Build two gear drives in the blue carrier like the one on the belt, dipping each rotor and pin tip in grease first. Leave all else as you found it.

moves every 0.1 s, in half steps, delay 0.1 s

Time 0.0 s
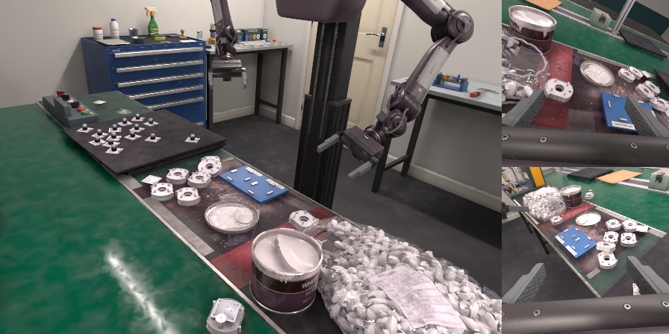C527 R485584573511541409401505491110e463495680 L562605469419535453443471577110e653523539

R502500501 L502500501
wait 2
L502498501 B502502501
B511509506
B522520512
B532529518
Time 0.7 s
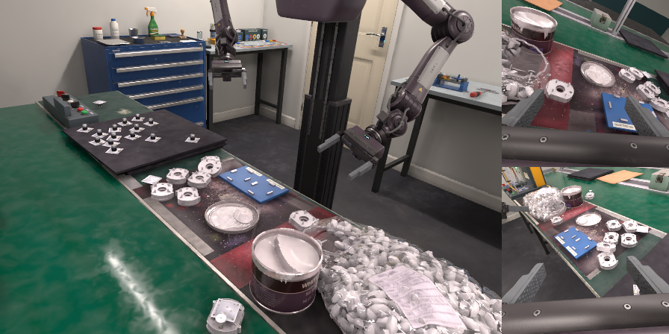C527 R485583570512540409401505489110e461495672 L563604467420535452442471576110e654522534

B539534521
B541536522
B537533520
B529526516
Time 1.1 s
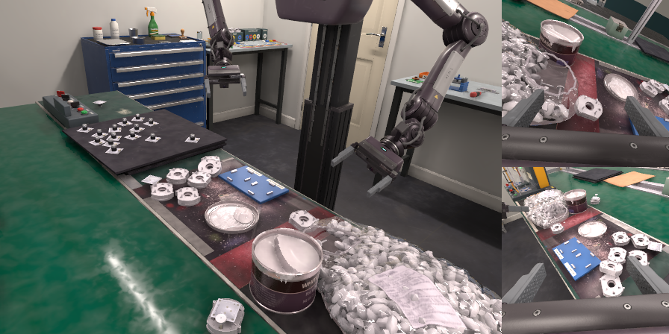C527 R486584536518541411402506482110e455495643 L571606439423536447437471572110e657522517

B518516510
B506506504
hold
hold
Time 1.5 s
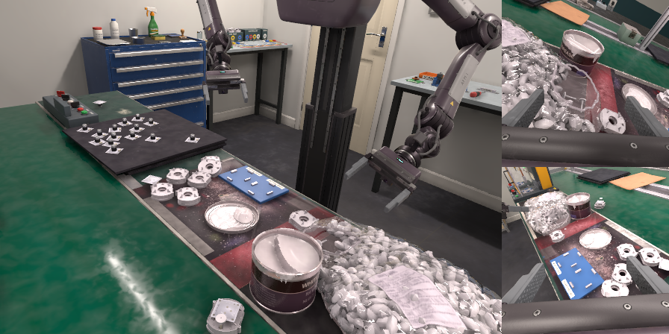C527 R487584529520541411402505480110e454495634 L574606434424536445436471571110e658522513

hold
hold
hold
hold
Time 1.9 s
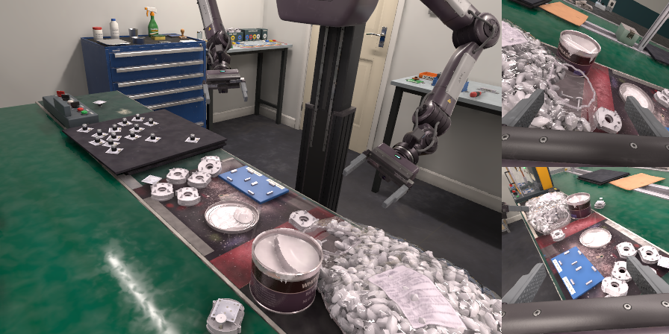C527 R486584530520541411402505481110e454495635 L573605435424535445435471571110e658522513

hold
hold
hold
hold
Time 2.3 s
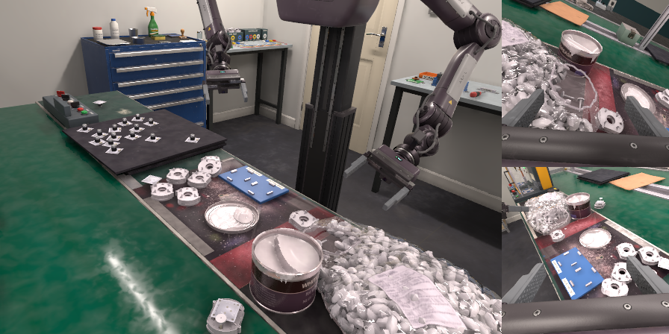C527 R487584530520541411402505481110e454495634 L573605435424535445435471571110e658522513

R500504500 L500498500
R501512498e500514500 Le507504501
R502520501e500524500 Le511508502
R502526501e500528500 Le514510502
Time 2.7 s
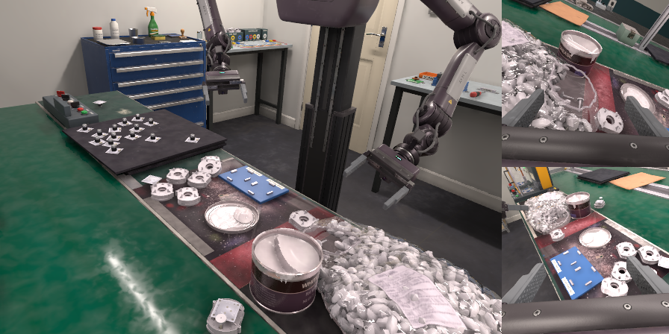C527 R486586529520541411402505481110e454498634 L573606434424536445435471571110e659523513

R502530501e500532500 Le514510502
R502536501e500536500 Le514512502
R500536503e500536500 Le514512502
R502534501e500534500 Le514512502
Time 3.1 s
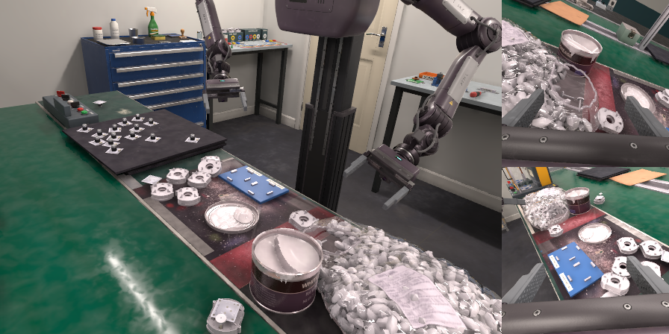C527 R486593529520541411402505481110e454506634 L573605435424536445435471571110e662526513

R502530501e500532500 Le511512502
R502526501e500526500 L502500501e509510502
R500518503e500518500 Le506508502
R502510501
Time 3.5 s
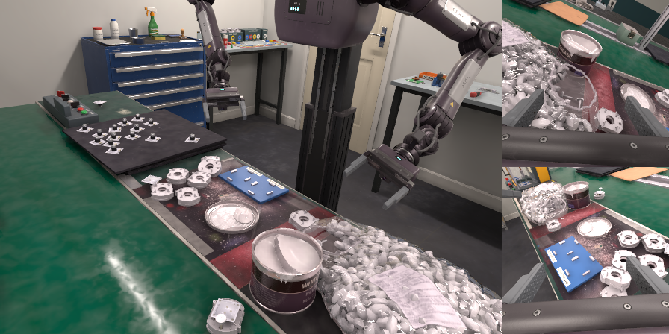C527 R486600530520541411402505481110e454512634 L573605434424536445435471571110e664528514

R502504501
hold
hold
hold
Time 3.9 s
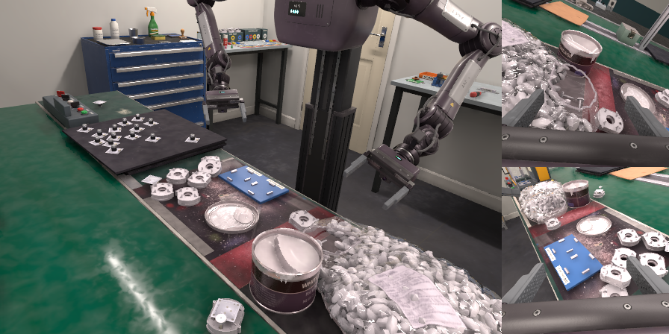C527 R486601529520541411402505481110e454513634 L573605434424535445435471571110e664528514

R484510488506506502460
R463522473513512503460
R443532456522516506460
R428540445526520507500
